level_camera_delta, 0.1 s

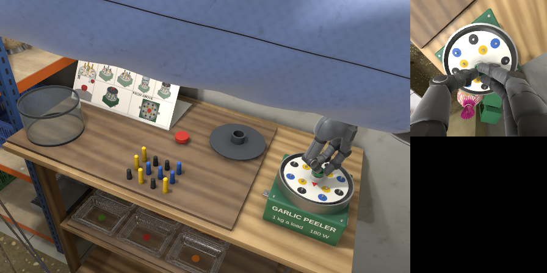R 336 585 631, 0 100 0, 88 0 47, 0, tips 0 -10 173, 15 6 172, -15 14 177. Camera 752, 4 63 78, 100 -7 0

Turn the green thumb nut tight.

R500498503500500500516t500488503i500516505m500507501
